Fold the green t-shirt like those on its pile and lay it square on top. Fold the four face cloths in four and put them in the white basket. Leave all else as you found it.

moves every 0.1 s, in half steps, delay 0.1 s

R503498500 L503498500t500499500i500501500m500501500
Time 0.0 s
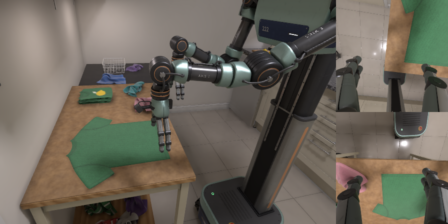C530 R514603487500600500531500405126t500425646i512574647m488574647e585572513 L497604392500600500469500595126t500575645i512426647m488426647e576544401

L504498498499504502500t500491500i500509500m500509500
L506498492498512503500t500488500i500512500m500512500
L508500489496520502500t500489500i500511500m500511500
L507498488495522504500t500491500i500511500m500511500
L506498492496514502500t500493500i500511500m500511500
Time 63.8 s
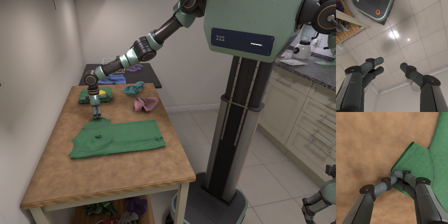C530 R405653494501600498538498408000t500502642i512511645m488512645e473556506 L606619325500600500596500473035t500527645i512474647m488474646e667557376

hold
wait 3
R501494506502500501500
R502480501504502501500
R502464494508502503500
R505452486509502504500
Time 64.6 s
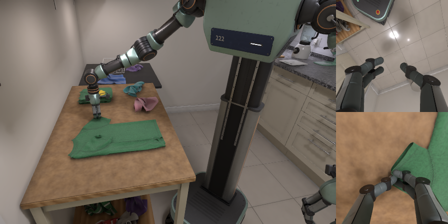C530 R405650494500600500538500407000t500502642i512510645m488512645e474556509 L606619325500600500596500473035t500527645i512474647m488474646e667557376

R510450480508504503500
R509452474506504502500
R511456468506504502500
R510462465506504502500
R511464461504504501500
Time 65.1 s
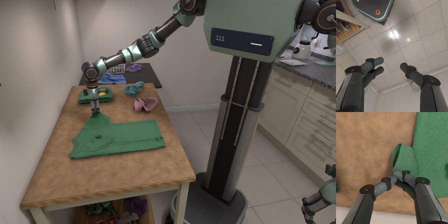C530 R407638487497600508534508406000t500502642i512510645m488512645e476555516 L606619325500600500596500473035t500527645i512474647m488474646e667557376

R513466458504504501500
R512470457504502501500
R513474455504502501500
R514478453504504501500
R513482452504504501500
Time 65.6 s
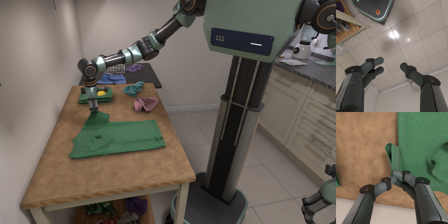C530 R410630475496599512531513406000t500502642i512510645m488511645e477557513 L606619325500600500596500473035t500527645i512474647m488474646e667557376

R514486451504502501500
R514486451504502501500
R515488449503502502500
R515494449505504504500
R515498452506504502500
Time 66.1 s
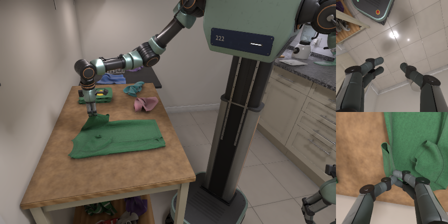C530 R413627461495599517529517406000t500502642i512510645m488511645e478562502 L606619325500600500596500473035t500527645i512474647m488474646e667557376

R514500451504502501500
R513504448503502502500
R515504449505504504500
R515508452506504502500
R514512451506502502500
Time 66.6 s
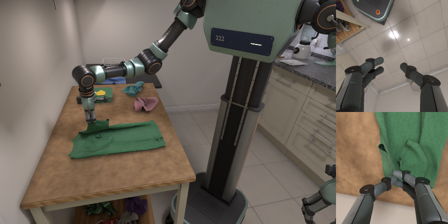C530 R417628447494597521525522406000t500502642i512510645m488511645e481567487 L606619325500600500596500473035t500527645i512474647m488474646e667557376

R513518452505502504500
R512522457503504502500
R512526459503504502500
R511530461505504504500
R510534465505504504500
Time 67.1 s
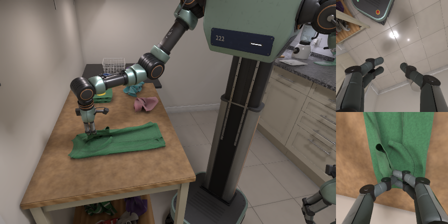C530 R420634434493596526522527406000t500502642i512510645m488511645e484567472 L606619325500600500596500473035t500527645i512474647m488474646e667557376

R510540470506504502500
R507544478508504503500
R505544484505502504500
R503538490503502502500
R502526497503502502500
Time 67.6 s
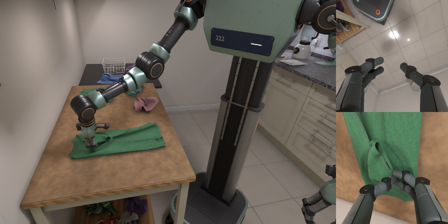C530 R422646427492594532518533408000t500502642i512510645m488511645e484562457 L606619325500600500596500473035t500527645i512474647m488474646e667557376

R503512500
hold
hold
hold
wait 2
R502498501496500499500t500515490i500485493m500484493
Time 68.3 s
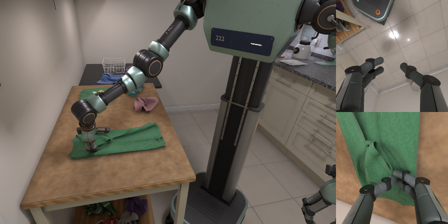C530 R422649427491594534517535408000t500503642i512510645m488511645e482559453 L606619325500600500596500473035t500527645i512474647m488474646e667557376

R501498498490500497500t500499497i500496497m500495497
R502498497487500498500t500481503i500508501m500507501
R502498497488500499500t500475504i500513502m500511502
R503498500490500497500t500474504i500515502m500513502
R501498498490500497500t500486502i500509501m500508501
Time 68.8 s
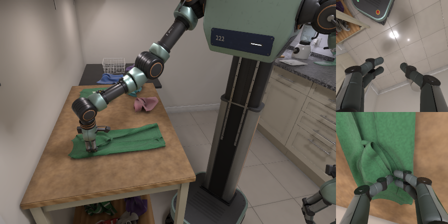C530 R422649425493596526518527405008t500489644i512514645m488515646e483562457 L606619325500600500596500473035t500527645i512474647m488474646e667557376

R502500497490500497500t500495500m500503500
R502498497488502496500i500501500
R502498497488502496500t500501500i500499500
R501498498490500497500
R501498498
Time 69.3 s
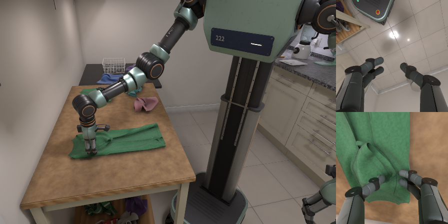C530 R423649424496599516518516403030t500476645i512523647m488523647e484564462 L606619325500600500596500473035t500527645i512474647m488474646e667557376

hold
hold
hold
R504500488492500497500
R507500473485500497500
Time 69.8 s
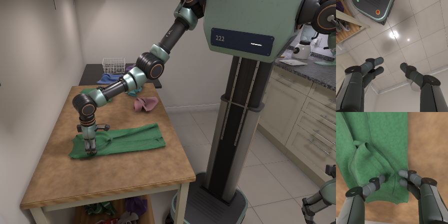C530 R423649423496599514518514403029t500476646i512522646m488523647e483564462 L606619325500600500596500473035t500527645i512474647m488474646e667557376

R511488471482500497500
R518474476481500496500
R521452491488500496500
R527436507
R538442523
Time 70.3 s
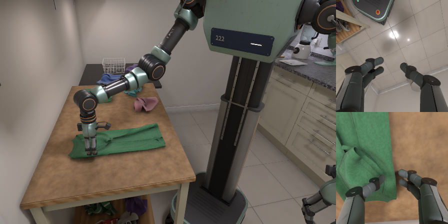C530 R426644417500600500518500402029t500476646i512522646m488523647e486567467 L606619325500600500596500473035t500527645i512474647m488474646e667557376

R549458538
R549474551
R548480560
R544486565
R542488565501502498500
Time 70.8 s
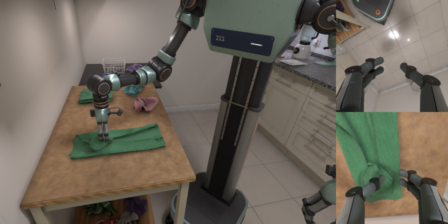C530 R438633427500600500518500402029t500476646i512522646m488523647e494574485 L606619325500600500596500473035t500527645i512474647m488474646e667557376

R542490565
R542492565
R540494564
R543496566498502499500
R546498566
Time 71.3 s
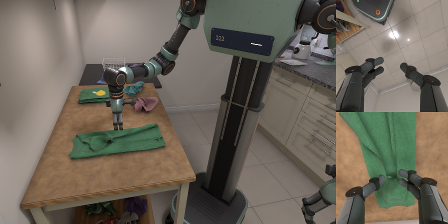C530 R450630445500600500518500402029t500476646i512522646m488523647e498572508 L606619325500600500596500473035t500527645i512474647m488474646e667557376

R547500561
R546502559500502500500
R548506560
R548508560
R548512560501502498500
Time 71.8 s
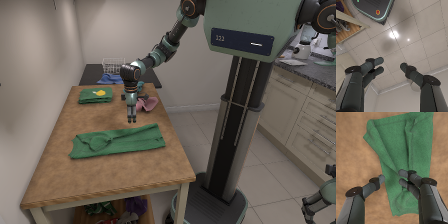C530 R463631462500600499516500401029t500476646i512522646m488523647e500561532 L606619325500600500596500473035t500527645i512474647m488474646e667558376

R548516560
R546518559500502500500
R549520558
R549520555498502499500
R537518544
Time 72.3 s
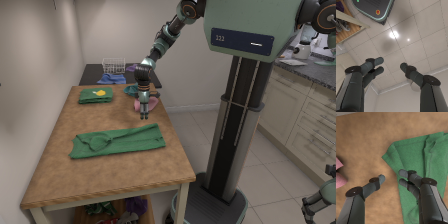C530 R476636478500600500514500401029t500476646i512522646m488523647e501546546 L606619325500600500596500473035t500527645i512474647m488474646e667558376

R525514533
R513508517
hold
hold
hold
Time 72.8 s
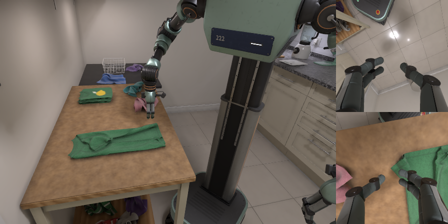C530 R482639485500600499514499401029t500476646i512522646m488523647e502541551 L606619325500600500596500473035t500527645i512474647m488474646e667558376

R502498501
hold
R502502501t500502500i500499500m500498500
R501512498t500507498i500495499m500494499
R502522497t500503499i500498499m500497499
R504530495t500508497i500494498m500494498
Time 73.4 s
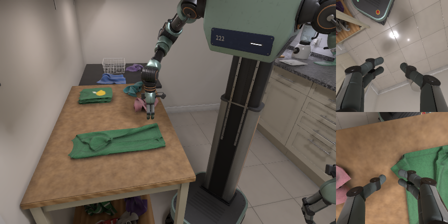C530 R482641484500600499514499401023t500480645i512520646m488520646e504543550 L606619325500600500596500473035t500527645i512474647m488474646e667558376

R505534494499500502500t500498501i500501501m500502501
R506536492m500502501
R505532494497500500500
R504524495
R501516498
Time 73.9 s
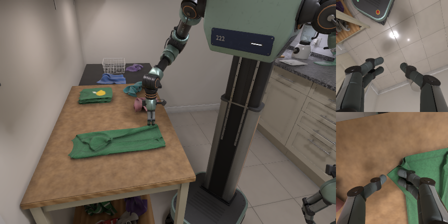C530 R483650482500600498514498401023t500479645i512520647m488520647e516554546 L606619325500600500596500473035t500527645i512474647m488474646e667558376

R501506498
hold
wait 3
R500500503
R500502503
R500504500
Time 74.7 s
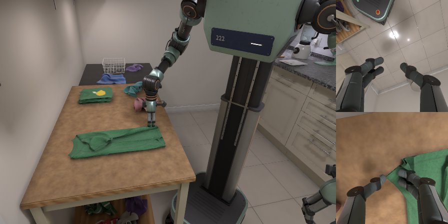C530 R483652482500600498514498401024t500479645i512520647m488520647e518556544 L606619325500600500596500473035t500527645i512474647m488474646e667558376

R500504500
R502504501
R502504501i500501500
Rm500501500
hold
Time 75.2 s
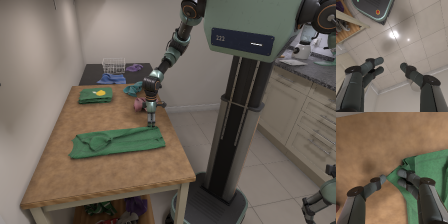C530 R483653482500600497514498401023t500479645i512519646m488519646e518556544 L606619325500600500596500473035t500527645i512474647m488474646e667558376

R500504503
Ri500502501m500502501
Ri500503501
hold
Rt500499500m500503501
Rt500505500i500497501m500496501
hold
Ri500496500m500496500
Rt500505500i500495500m500494500
Rt500505500i500495500m500494500
